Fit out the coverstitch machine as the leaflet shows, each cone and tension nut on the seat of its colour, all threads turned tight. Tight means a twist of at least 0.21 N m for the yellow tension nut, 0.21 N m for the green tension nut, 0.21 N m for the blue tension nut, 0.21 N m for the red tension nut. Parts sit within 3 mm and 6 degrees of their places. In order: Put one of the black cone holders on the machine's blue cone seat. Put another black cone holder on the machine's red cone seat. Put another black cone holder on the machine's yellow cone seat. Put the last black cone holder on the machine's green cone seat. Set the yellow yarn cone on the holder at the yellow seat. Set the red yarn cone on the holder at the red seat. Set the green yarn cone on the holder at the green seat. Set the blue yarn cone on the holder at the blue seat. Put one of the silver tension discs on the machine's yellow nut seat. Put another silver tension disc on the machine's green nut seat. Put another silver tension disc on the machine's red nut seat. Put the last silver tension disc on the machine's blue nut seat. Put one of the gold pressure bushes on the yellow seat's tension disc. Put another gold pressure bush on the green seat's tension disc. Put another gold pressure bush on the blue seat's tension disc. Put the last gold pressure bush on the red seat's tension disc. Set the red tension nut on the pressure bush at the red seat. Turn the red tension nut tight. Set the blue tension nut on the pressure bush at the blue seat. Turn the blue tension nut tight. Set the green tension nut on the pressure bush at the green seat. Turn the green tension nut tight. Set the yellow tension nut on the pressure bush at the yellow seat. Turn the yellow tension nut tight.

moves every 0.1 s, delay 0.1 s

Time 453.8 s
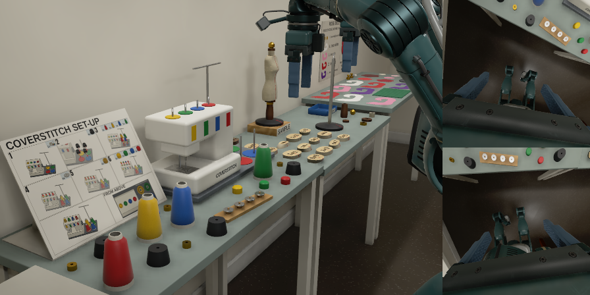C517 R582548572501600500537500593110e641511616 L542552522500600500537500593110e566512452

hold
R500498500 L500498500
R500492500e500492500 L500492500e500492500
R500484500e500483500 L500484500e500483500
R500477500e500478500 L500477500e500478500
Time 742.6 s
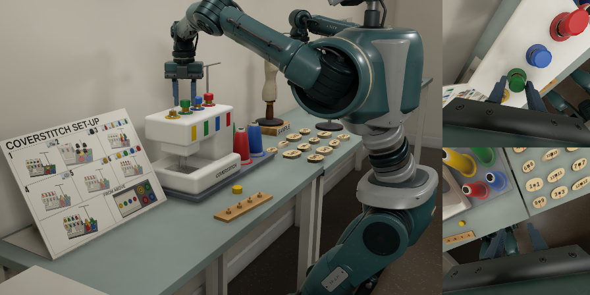C517 R567578684500600500567500574046e639541698 L473584631500600500600500490040e497513560

hold
hold
L499500500
L499500500500504500500
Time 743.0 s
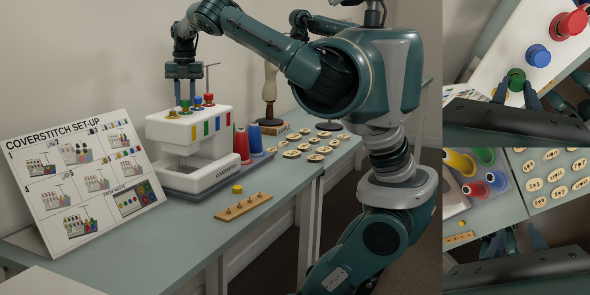C517 R567578684500600500567500574046e639541698 L474584631500600500599500490031e497513560

L499500500500524500500
L499500500500544500500
L499500500500554500500
L500500500500557500500e496505498
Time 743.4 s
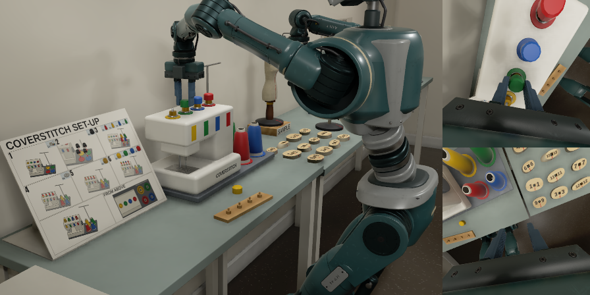C517 R567578684500600500567500574046e639541698 L474584631500600500581500441031e495515559

L500500500500557500500
L500500500500557500500
L500500500500558500500
L500500500500557500500
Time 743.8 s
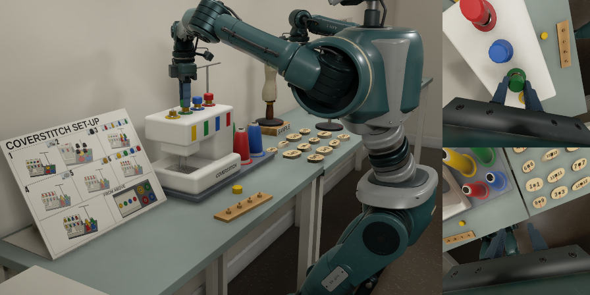C517 R567578684500600500567500574046e639541698 L474584631500600500522500402031e494517559

L500500500500558500500
L500500500500557500500
L500500500500557500500
L500500500500557500500e498504499
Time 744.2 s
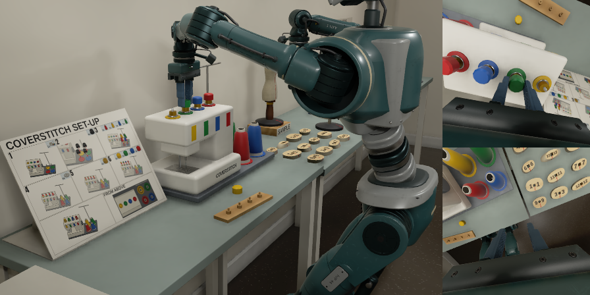C517 R567578684500600500567500574046e639541698 L474584631500600500434500424031e492521557

L500500500500557500500
L500500500500558500500
L500500500500558500500
L500500500500557500500
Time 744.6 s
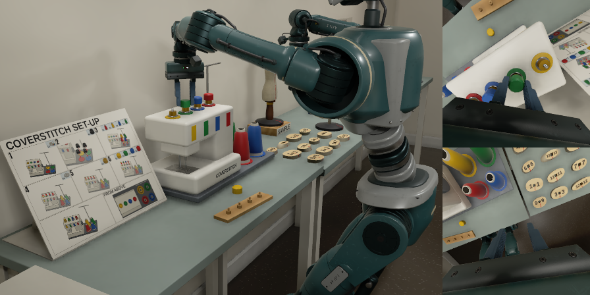C517 R567578684500600500567500574046e639541698 L474584631500600500400500497031e491524557

L500500500500557500500
L500500500500557500500
L500500500500557500500e499503500
L500500500500558500500
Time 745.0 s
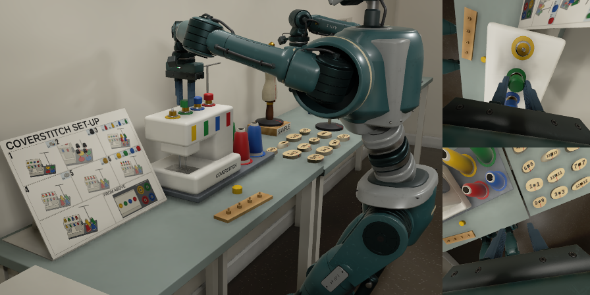C517 R567578684500600500567500574046e639541698 L474584631500600500430500572031e490526557

L500500500500557500500
L500500500500558500500
L500500501500557500500
L500500501500557500500
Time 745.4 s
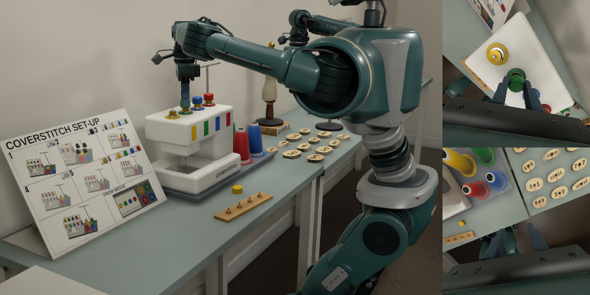C517 R567578684500600500567500574046e639541698 L474584630500600500505500600031e489528556

L500500501500558500500e500501501
L500500501500557500500
L500500501500557500500
L500500501500554500500
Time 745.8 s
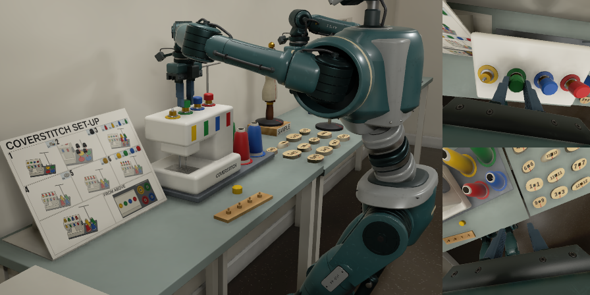C517 R567578684500600500567500574046e639541698 L474584630500600500570500572031e489529556

L500500501500535500500
hold
L500499501500502500500
hold
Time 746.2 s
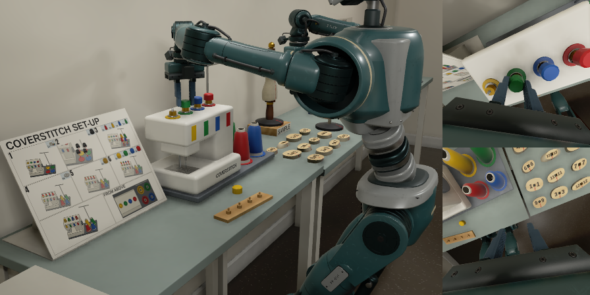C517 R567578684500600500567500574046e639541698 L474584630500600500593500537031e488531556

hold
L500499501500500501510
L500499501500500501509
L501500501
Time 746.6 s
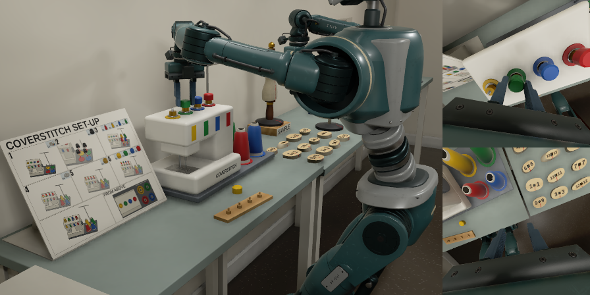C517 R567578684500600500567500574046e639541698 L473584631500600500593500537040e488530556

hold
L500500500500496500500
L500500500500477499500
L500500500500456500500
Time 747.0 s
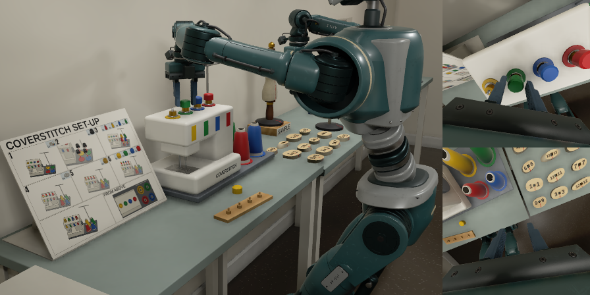C517 R567578684500600500567500574046e639541698 L474584631500600500587500549040e489530556

L500500500500446500500
L500500500500444500500e502494501
L500500500500444500500
L500500500500444500500
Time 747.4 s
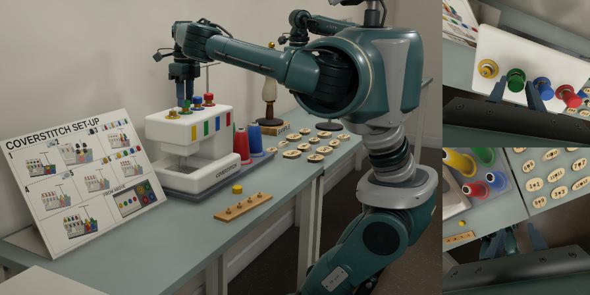C517 R567578684500600500567500574046e639541698 L474584631500600500535500594040e489529557

L500500500500444500500
L500500500501444500500
L500500500500444500500
L499500499500443500500
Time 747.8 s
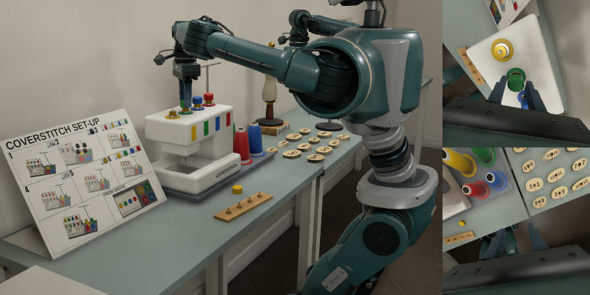C517 R567578684500600500567500574046e639541698 L474584631500600500447500585040e490527557

L500500500500444500500e503491500
L500500500500443500500
L500500500500444500500
L500500500500443500500
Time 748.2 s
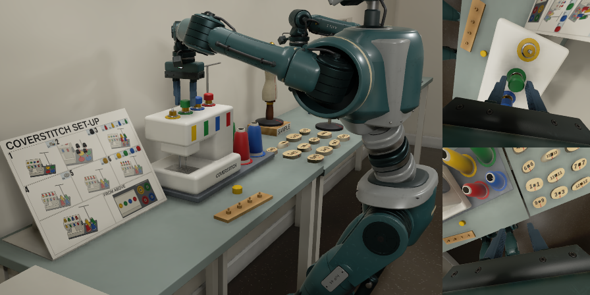C517 R567578684500600500567500574046e639541698 L474584631500600500405500530040e491524557

L500500500500443501500
L500500500500444501500
L500500500500444500500
L500500500500444500500
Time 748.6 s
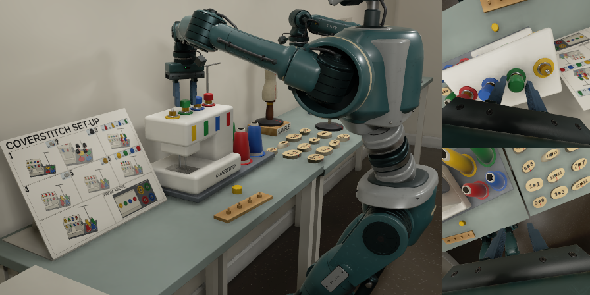C517 R567578684500600500567500574046e639541698 L474584631500600500419500442040e492522558

L500500500500444500500
L500500500500444500500
L500500499500444500500e504491501
L500500499500443501500
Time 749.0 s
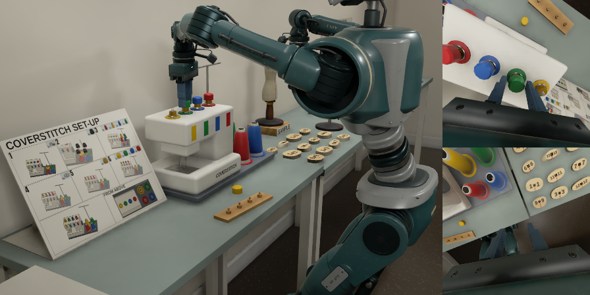C517 R567578684500600500567500574046e639541698 L474584631500600500486500401040e493519558

L500500500500443501500
L500500500500444500500
L499500500500444500500
L500500500500444500500
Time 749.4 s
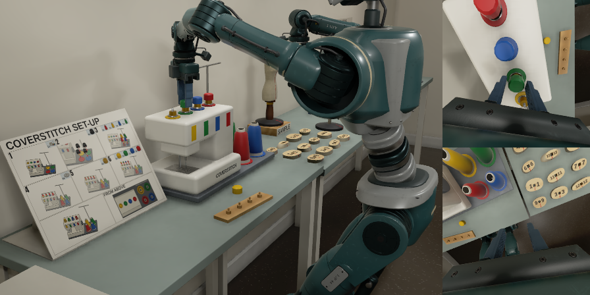C517 R567578684500600500567500574046e639541698 L474584631500600500563500423040e495516559

L500499500500444500500
L500500500500447500500
L500500500500466500500
L500500500500487500500
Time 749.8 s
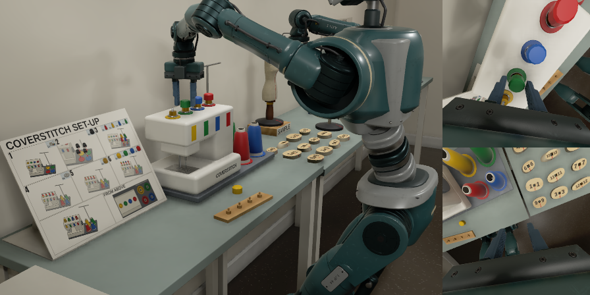C517 R567578684500600500567500574046e639541698 L474584631500600500598500478040e496514560

hold
L500500500500500500460
hold
hold
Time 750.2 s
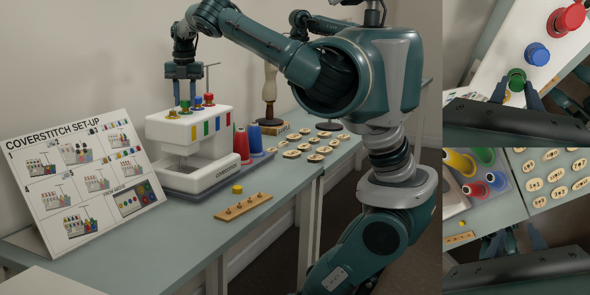C517 R567578684500600500567500574046e639541698 L474584631500600500599500483031e496514560

hold
L499500500501504500500
L499500500500523500500e500500499
L499500500500543500500
